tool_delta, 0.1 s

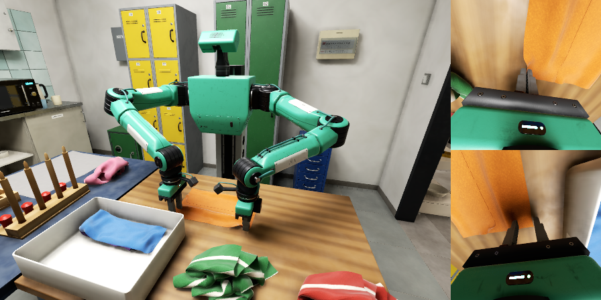R -182 494 639, 2 100 2, -31 3 -95, 34. L 68 502 561, 1 100 5, 31 -5 95, 2. Base. Camera 516, 0 38 93, 100 0 0

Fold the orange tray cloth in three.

R501501508500500500500 L500500502500500500499 B500500500
